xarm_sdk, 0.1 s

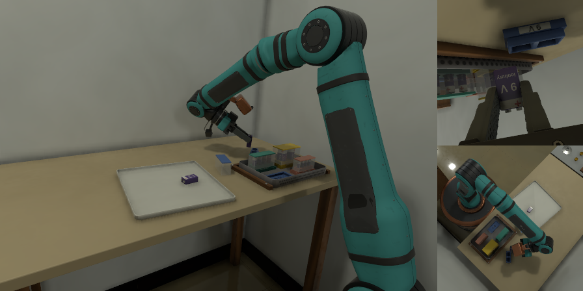R 679 35 84, -42 -74 -53, 87 -49 0, 25. Camera -243 541 367, 88 -37 -29, -37 -93 6
arm.set_servo_cartesian([679.3, 35.3, 84.1, 179.9, 57.9, 60.5])
arm.set_gripper_position(195)

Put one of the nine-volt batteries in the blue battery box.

arm.set_servo_cartesian([691.2, 7.8, 68.1, 180.3, 61.0, 55.3])
arm.set_gripper_position(110)
